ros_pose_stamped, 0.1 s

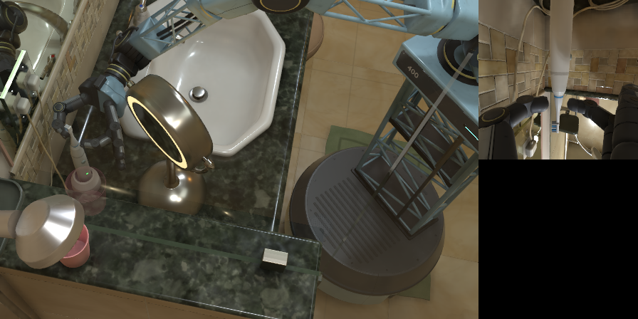R 918 -361 220, 87 48 -13, -48 87 2, 30, tips 0 -28 157, 30 117 163, 0 25 160, -30 124 158. Camera 1070 353 1419, -33 -35 -88, -82 56 8
pose: {position: {x: 0.9184, y: -0.3612, z: 0.2199}, orientation: {x: -0.182, y: 0.729, z: 0.172, w: 0.638}}
gripper: {position: 0.0303}
thumb: {thumb_x: 0.0000, thumb_y: -0.0284, thumb_z: 0.1574}
index: {index_x: 0.0303, index_y: 0.1174, index_z: 0.1633}
middle: {middle_x: 0.0000, middle_y: 0.0253, middle_z: 0.1597}
ring: {ring_x: -0.0303, ring_y: 0.1236, ring_z: 0.1577}

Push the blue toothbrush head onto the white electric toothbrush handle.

pose: {position: {x: 0.8945, y: -0.3838, z: 0.2134}, orientation: {x: -0.200, y: 0.733, z: 0.144, w: 0.633}}
gripper: {position: 0.0305}
thumb: {thumb_x: 0.0000, thumb_y: -0.0282, thumb_z: 0.1575}
index: {index_x: 0.0303, index_y: 0.1241, index_z: 0.1579}
middle: {middle_x: 0.0000, middle_y: 0.0251, middle_z: 0.1598}
ring: {ring_x: -0.0303, ring_y: 0.1240, ring_z: 0.1573}
